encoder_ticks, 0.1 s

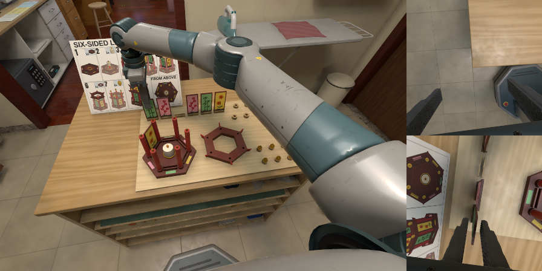R joints 88 -2 -87 52 -94 91 -32, 727 62 104, 0 0 -100, -100 8 0, 24. L joints -9 113 14 127 110 -80 40, 410 443 228, 0 0 -100, 0 -100 0, 128. Torso joints 657. Base. Head -14 50. Camera 130 -16 577, 62 -16 -77, -25 -97 0
3050,2026,1059,2639,984,3085,1685,24,1941,3331,2211,3493,3304,1141,2503,128,657,0,0,2048,1885,2621

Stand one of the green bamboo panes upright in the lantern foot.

3048,2027,1058,2641,982,3082,1687,24,1941,3331,2210,3494,3304,1141,2503,128,657,0,0,2048,1886,2621
